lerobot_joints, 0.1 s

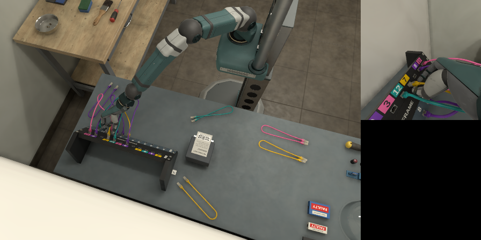R joints -52 61 63 1 65, 539 669 984, -11 74 -66, 99 9 -7, 9, tips 16 30 124, 15 64 125, 6 44 78. Torso joints 674. Base. Camera 40 933 2090, 16 -35 -93, -95 -30 -5
{"j1.pos": -51.8, "j2.pos": 61.3, "j3.pos": 62.9, "j4.pos": 0.5, "j5.pos": 65.1, "grip.pos": 9, "thumb_x.pos": 15.8, "thumb_y.pos": 30.3, "thumb_z.pos": 124.2, "index_x.pos": 15.2, "index_y.pos": 63.9, "index_z.pos": 125.2, "middle_x.pos": 6.1, "middle_y.pos": 43.8, "middle_z.pos": 78.0, "t1.pos": 674.2, "forward.pos": 0.0, "left.pos": 0.0, "turn_left.pos": 0.0}

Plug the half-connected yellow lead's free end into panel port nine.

{"j1.pos": -51.8, "j2.pos": 61.2, "j3.pos": 63.4, "j4.pos": 0.2, "j5.pos": 65.1, "grip.pos": 10, "thumb_x.pos": 14.3, "thumb_y.pos": 28.9, "thumb_z.pos": 124.3, "index_x.pos": 15.6, "index_y.pos": 64.5, "index_z.pos": 125.2, "middle_x.pos": 6.1, "middle_y.pos": 44.5, "middle_z.pos": 79.0, "t1.pos": 674.1, "forward.pos": 0.0, "left.pos": 0.0, "turn_left.pos": 0.0}
